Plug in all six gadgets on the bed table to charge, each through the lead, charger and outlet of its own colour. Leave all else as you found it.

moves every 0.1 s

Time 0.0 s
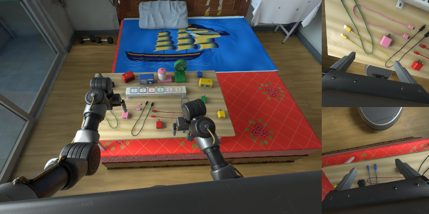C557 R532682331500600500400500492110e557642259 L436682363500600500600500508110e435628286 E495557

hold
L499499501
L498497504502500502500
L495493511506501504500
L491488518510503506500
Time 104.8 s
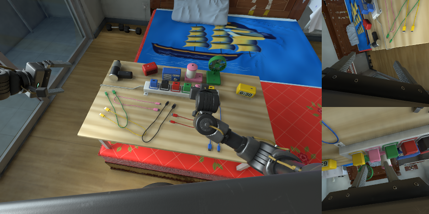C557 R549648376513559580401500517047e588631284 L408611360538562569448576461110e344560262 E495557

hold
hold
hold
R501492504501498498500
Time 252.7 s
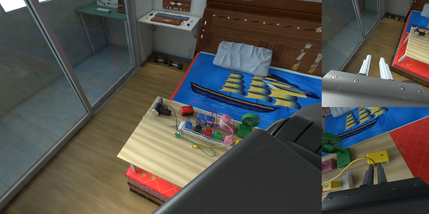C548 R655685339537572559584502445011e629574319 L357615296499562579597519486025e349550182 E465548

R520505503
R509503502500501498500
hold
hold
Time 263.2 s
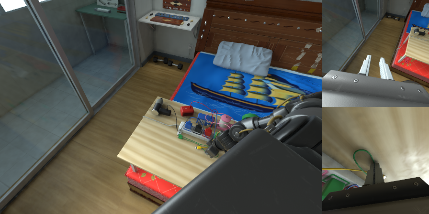C548 R565708352481596519430500429002e616591328 L357615296499562578597519486025e349550182 E465548

R488485498500502500500
R484481497500504500500
R478478496500507500500
R475478495499510500500
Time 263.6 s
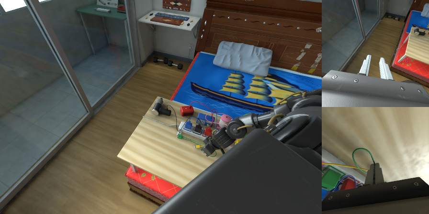C548 R558701350483596520425500434002e616588329 L357615296499562579597519486025e349550182 E465548

R472479494499513500500
R470482492500515500500
R468486489500517500500
R468489488500518500500
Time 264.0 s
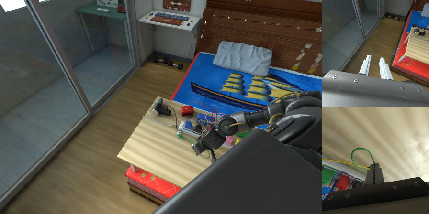C548 R547694347487597523412500452002e612592331 L357615296499562578597519486025e349550182 E465548

R468492485500518500500
R469495483500518500500
R470498480500517500500e467529506
R472501479500516499500e463531505
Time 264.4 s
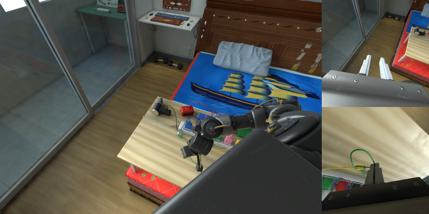C548 R534692340493596525403500474002e602602333 L357615296499562578597519486025e349550182 E465548

R474503477500514499500e462532501
R476506475500512500500e462532497
R480508475500509500500e467528495
R485508479500506500500
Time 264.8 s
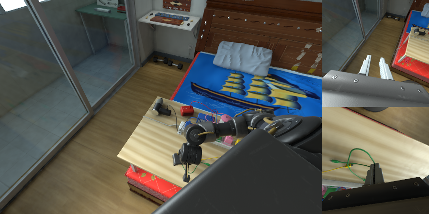C548 R525694331497596526401500489002e589614333 L357615296499562578597519486025e349550182 E465548

R490506484
R494504489
R497502494
hold
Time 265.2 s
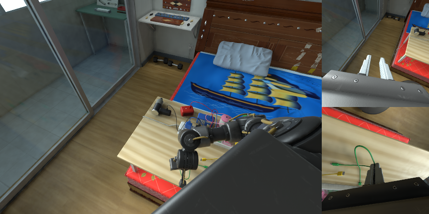C548 R523696327497596526400500490002e583618331 L357615296499562578597519486025e349550182 E465548

hold
hold
hold
hold
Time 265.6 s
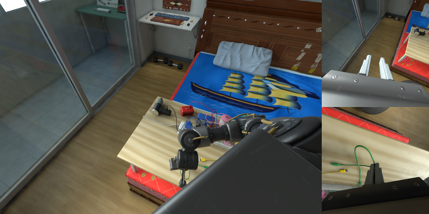C548 R523696327497596526400500490002e583618331 L357615296499562578597519486025e349550182 E465548

hold
hold
R499497502499499502500
R497492505499497505500
